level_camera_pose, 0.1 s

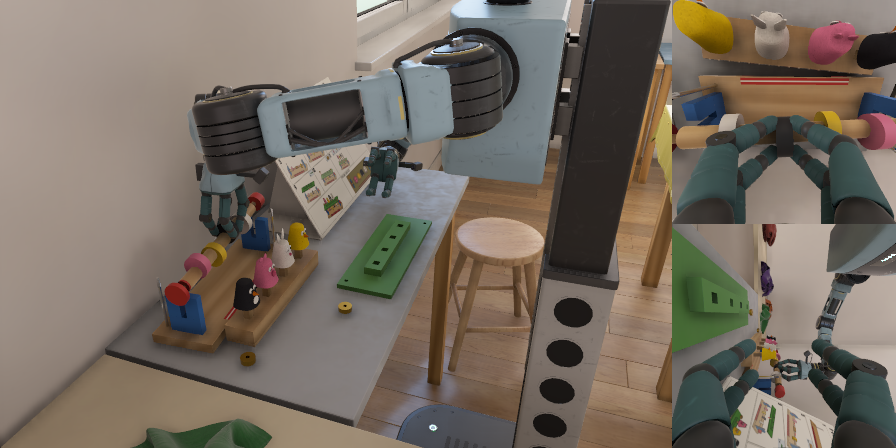R 82 517 1188, -23 -7 -97, 7 -100 5, 57, tips 19 -37 131, 19 37 131, -19 36 131, -19 -37 131. L -223 499 933, -3 100 -6, -29 -6 -96, 9, tips 19 12 131, 19 -13 130, -19 -12 130, -19 13 131. Base. Camera 631, -1 47 88, 100 3 0
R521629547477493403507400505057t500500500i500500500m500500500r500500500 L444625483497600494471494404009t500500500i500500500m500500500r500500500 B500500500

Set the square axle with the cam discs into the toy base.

L444626483497600494471494404000t500470482i500543464m500543464r500455459
